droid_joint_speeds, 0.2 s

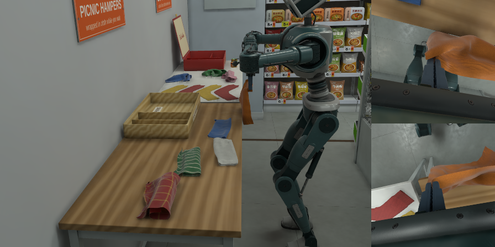R joints 85 41 -84 131 89 -94 -90, 317 -117 167, -1 1 -100, 1 100 1, 2. L joints 87 29 -87 126 89 -93 96, 317 64 166, 0 1 -100, 0 -100 -1, 2. Torso joints 418. Base. Camera 362 2136 706, 14 -93 -34, -99 -13 -4

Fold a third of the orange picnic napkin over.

[-0.06, -0.03, -0.18, -0.28, -0.18, 0.15, -0.25, 0.99, -0.12, 0.00, -0.11, -0.27, -0.19, 0.10, -0.27, 1.00, -0.002, 0.000, 0.000, 0.00]
